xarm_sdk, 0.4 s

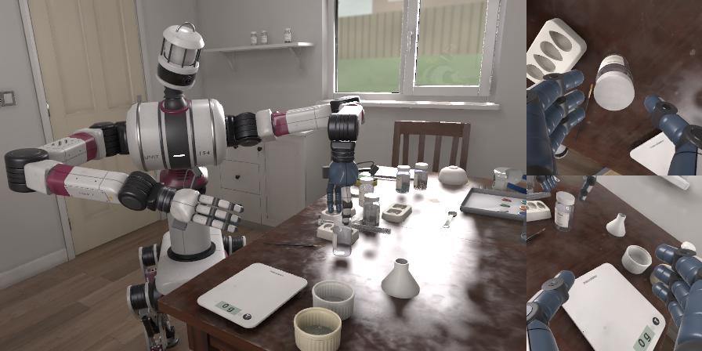R 667 132 932, 21 92 -32, 91 -6 42, 86, tips 0 -53 145, 23 51 147, 0 51 147, -23 51 147. L 578 435 884, -1 0 -100, 99 -14 -1, 65, tips 0 43 145, 23 -40 146, 0 -40 146, -23 -40 146. Camera 1542 70 1284, -95 15 -27, 17 99 -4
right.set_servo_cartesian([667.4, 132.3, 931.9, 127.8, -58.1, 133.6])
right.set_gripper_position(580)
right.move_thumb(0.0, -53.0, 145.2)
right.move_index(23.0, 50.7, 146.5)
right.move_middle(0.0, 50.7, 146.5)
right.move_ring(-23.0, 50.7, 146.5)
left.set_servo_cartesian([578.4, 434.8, 884.2, -179.5, 0.0, 81.8])
left.set_gripper_position(440)
left.move_thumb(0.0, 42.8, 145.1)
left.move_index(23.0, -40.2, 146.5)
left.move_middle(0.0, -40.2, 146.5)
left.move_ring(-23.0, -40.2, 146.5)

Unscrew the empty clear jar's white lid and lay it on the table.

right.set_servo_cartesian([667.6, 132.1, 932.2, 127.8, -58.1, 133.7])
right.set_gripper_position(584)
right.move_thumb(0.0, -53.5, 144.9)
right.move_index(23.0, 51.2, 146.5)
right.move_middle(0.0, 51.2, 146.5)
right.move_ring(-23.0, 51.2, 146.5)
left.set_servo_cartesian([578.9, 435.6, 871.1, -179.7, -0.1, 81.8])
left.set_gripper_position(420)
left.move_thumb(0.0, 41.0, 144.8)
left.move_index(23.0, -38.3, 146.3)
left.move_middle(0.0, -38.3, 146.3)
left.move_ring(-23.0, -38.3, 146.3)
